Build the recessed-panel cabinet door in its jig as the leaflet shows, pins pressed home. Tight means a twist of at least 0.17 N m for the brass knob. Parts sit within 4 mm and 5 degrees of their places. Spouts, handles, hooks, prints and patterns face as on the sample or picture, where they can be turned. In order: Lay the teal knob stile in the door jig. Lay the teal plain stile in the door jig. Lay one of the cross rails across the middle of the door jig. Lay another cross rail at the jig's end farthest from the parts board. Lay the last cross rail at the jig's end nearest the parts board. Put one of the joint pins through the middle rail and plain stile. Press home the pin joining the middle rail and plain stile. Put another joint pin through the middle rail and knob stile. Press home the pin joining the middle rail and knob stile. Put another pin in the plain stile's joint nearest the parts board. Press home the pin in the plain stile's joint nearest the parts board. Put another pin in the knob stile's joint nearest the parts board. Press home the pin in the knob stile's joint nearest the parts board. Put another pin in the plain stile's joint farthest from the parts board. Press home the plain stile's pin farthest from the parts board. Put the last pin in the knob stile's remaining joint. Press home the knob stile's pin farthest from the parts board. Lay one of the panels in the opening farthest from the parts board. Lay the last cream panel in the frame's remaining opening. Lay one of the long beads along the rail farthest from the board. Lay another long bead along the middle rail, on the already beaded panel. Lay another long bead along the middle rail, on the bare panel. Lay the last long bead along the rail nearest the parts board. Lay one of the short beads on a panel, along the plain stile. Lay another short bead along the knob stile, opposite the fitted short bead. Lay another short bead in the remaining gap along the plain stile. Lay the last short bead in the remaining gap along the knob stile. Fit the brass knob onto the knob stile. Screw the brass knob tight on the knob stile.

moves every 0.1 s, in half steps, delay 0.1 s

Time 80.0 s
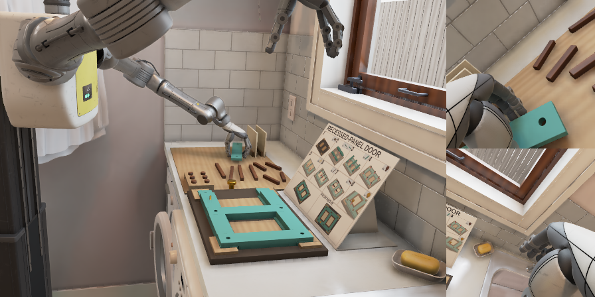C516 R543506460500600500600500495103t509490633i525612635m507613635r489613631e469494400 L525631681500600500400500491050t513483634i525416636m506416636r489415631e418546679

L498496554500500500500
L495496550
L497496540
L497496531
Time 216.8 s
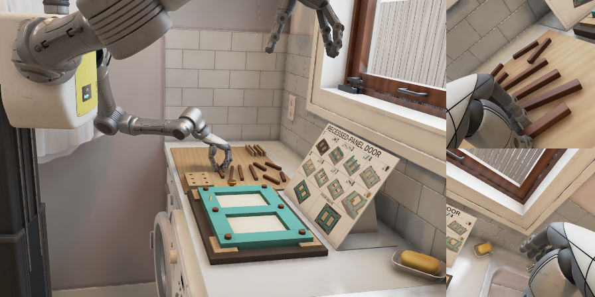C516 R543506459500600500600500495103t509490633i525612635m507613635r489613631e469494400 L507631634505600501402505481008t516464634i525440636m506439635r489439632e395591651

Lt502481494
Lt502481494
L498500499t502481494
L498484499t502481494
L500462496t502481494
L503440473t502481494
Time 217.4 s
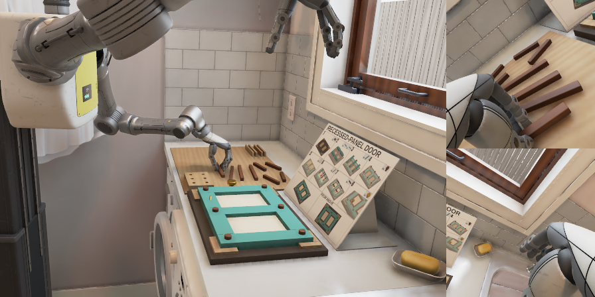C516 R543506459500600500600500495103t509490633i525612635m507613635r489613631e469494400 L507629634505600501402505481008t516464634i525440636m506439635r488439632e395591652

L509430447t502481494
L515438423500508500500t502481494e558502493
L517456409500516500500t502481494e562504488
L517476403500522500500t502481494
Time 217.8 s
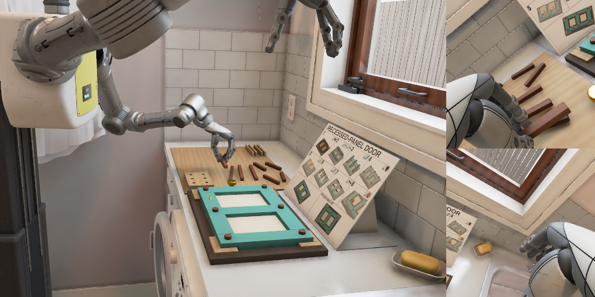C516 R543506459500600500600500495103t509490633i525612635m507613635r489613631e469494400 L510616621506600501401506485008t516464634i525440636m506439635r488439632e402590652

L518490401500526500500t502481494
L519496399500528500500t502481494
L517498398499530502500t501481494r501504498
L517498398497530501500t501481494
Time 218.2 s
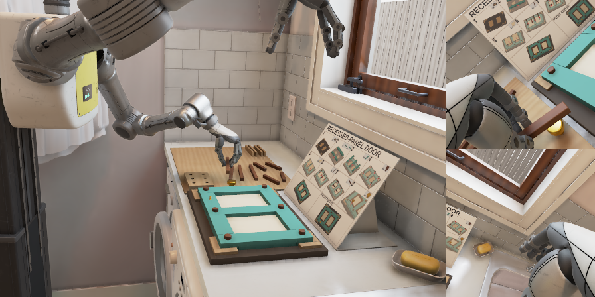C516 R543506459500600500600500495103t509490633i525612635m507613635r489613631e469494400 L515615599505600501400505505008t516464635i525439636m506439635r488439632e414593646

L519498399498528499500t501481494
L520500397498528499500t501481494r500503499
L519500399498530499500t501481494
L519498399498530499500t501481494
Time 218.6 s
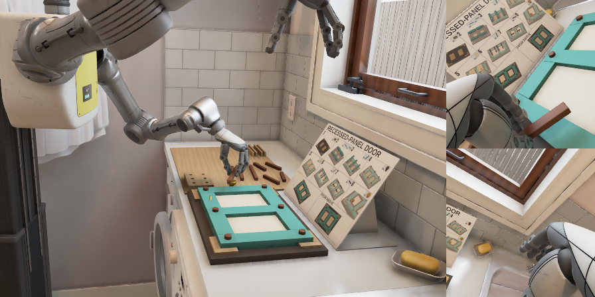C516 R543506459500600500600500495103t509490633i525612635m507613635r489613631e469494400 L519615576505600499404505526008t516464635i525439636m506439635r489439631e427595638

L518498401498528499500t501481494
L517498398498528499500t501481494
L517498398498530499500t501481494
L519496399498530499500t501481494
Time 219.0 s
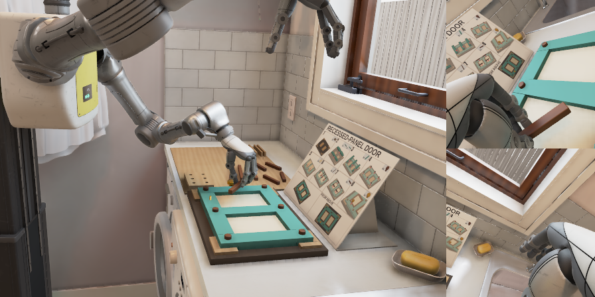C516 R543506459500600500600500495103t509490633i525612635m507613635r489613631e469494400 L524615553505600498412505547008t516464635i525439636m506439635r489439631e440594628

L520498402498528499500t501481494
L518498401498528499500t501481494
L518498401497528501500t501481494
L518496401497528501500t501481494
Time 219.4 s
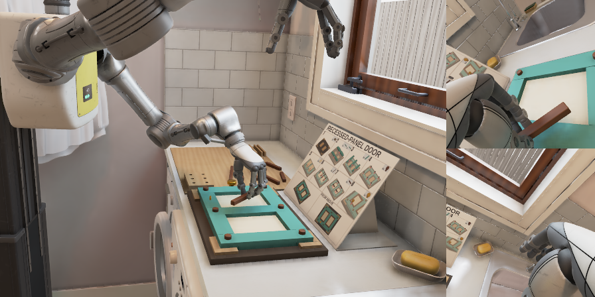C516 R543506459500600500600500495103t509490633i525612635m507613635r489613631e469494400 L528615531504600497424505565008t516464635i525439636m506439635r489439631e453591616

L518498405498528499500t501481494
L515502417498524499500t501481494
L512508433498520499500t501481494
L506516463498512499500t501481494r500504498
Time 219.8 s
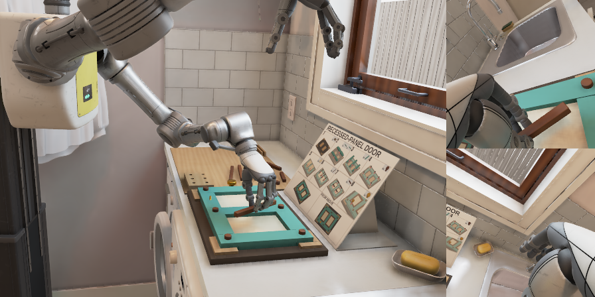C516 R543506459500600500600500495103t509490633i525612635m507613635r489613631e469494400 L533615510502600496438504579008t516464635i525439636m506439635r489439631e464586603

L500520489t501481494m500502499
L497514501t501481494
Lt501481494r500503499
L498500504t501481494
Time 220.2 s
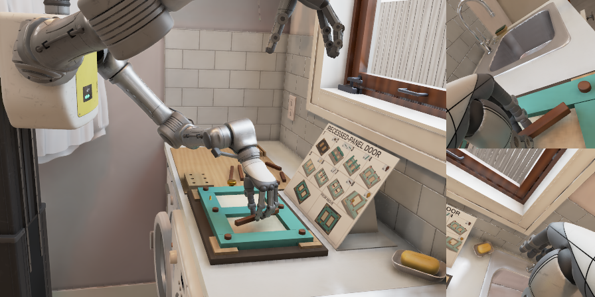C516 R543506459500600500600500495103t509490633i525612635m507613635r489613631e469494400 L533619507502600496441505581008t516464635i525439636m506439635r489440631e466585599

Lt501481493
Lt501481493
Lt501481494
L498496504t501481494r500504498
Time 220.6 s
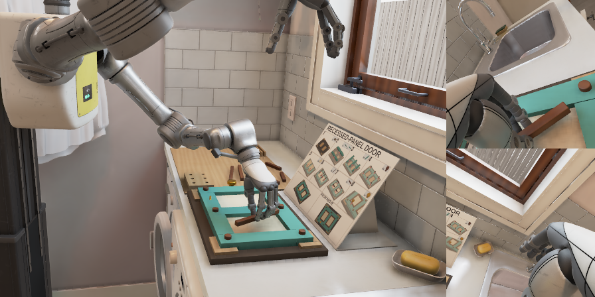C516 R543506459500600500600500495103t509490633i525612635m507613635r489613631e469494400 L533619507503600496441505581008t516464634i525439636m506438635r489439631e466586599

L498496505t501481494
Lt501481494
Lt501481494r500503499
Lt501481494
